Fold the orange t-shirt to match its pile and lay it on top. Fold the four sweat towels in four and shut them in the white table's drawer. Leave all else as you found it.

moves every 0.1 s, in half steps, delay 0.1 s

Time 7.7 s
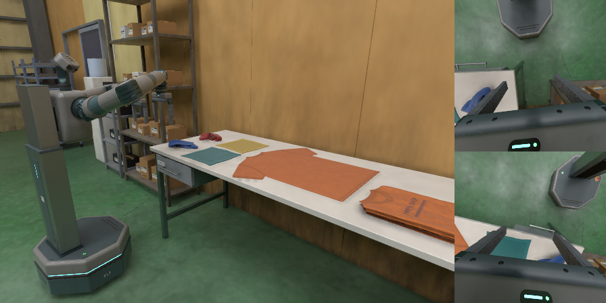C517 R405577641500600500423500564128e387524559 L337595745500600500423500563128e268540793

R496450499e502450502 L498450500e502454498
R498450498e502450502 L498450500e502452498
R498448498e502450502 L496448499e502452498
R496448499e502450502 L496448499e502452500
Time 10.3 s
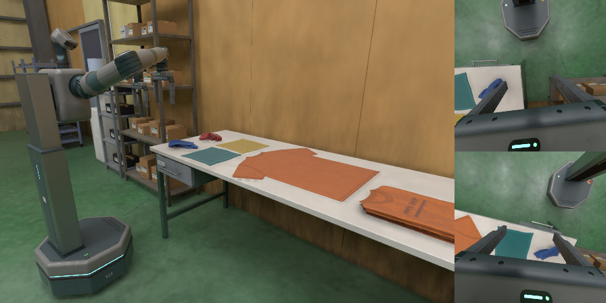C517 R411549637500600500423500564128e394496555 L344568742500600500423500564128e276512789

B506472498
B507469498
R496498497 B508466498
B508463498
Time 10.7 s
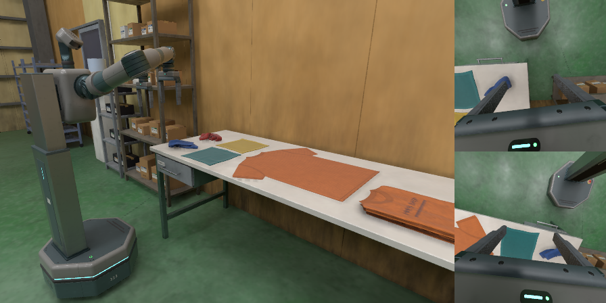C517 R421549632500600500423500564128e402496550 L354568737500600500423500564128e285512784

B509460498
L496498499 B509457497
B510454497
B511451497
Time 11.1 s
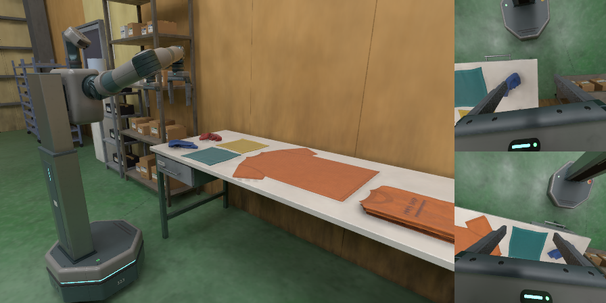C517 R438549621500600500424500565128e421496538 L372568727500600500424500565128e306512774

B511448497
B511445496
B512443496
B513442496
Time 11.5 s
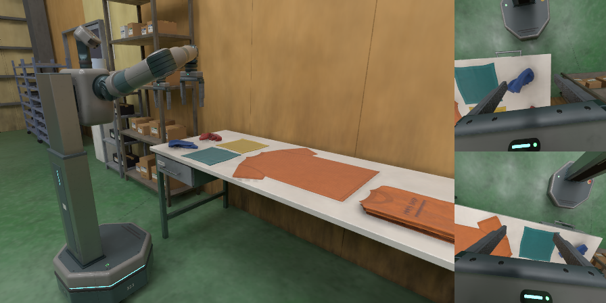C517 R455549611500600500424500566128e436496529 L390568717500600500424500565128e322512766

B514440496
B514437496
B514435496
B514434496
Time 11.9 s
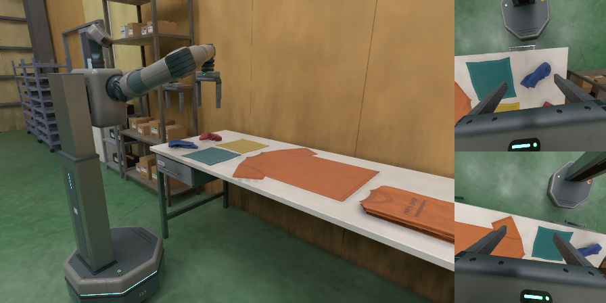C517 R478549596500600500425500566128e457496515 L414568703500600500425500566128e346512753

B515433496
B515432496
B515431495
B515430495
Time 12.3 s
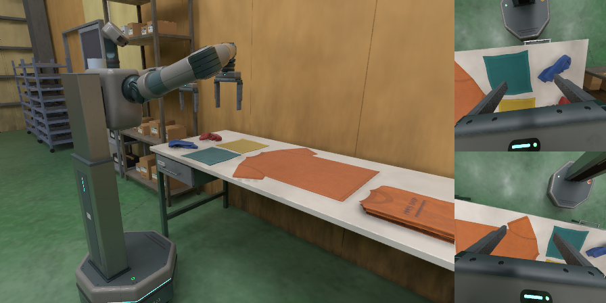C517 R506549578500600500426500567128e488496495 L444568686500600500426500567128e380512735

B515429496
B516429496
B516429495
B516429495
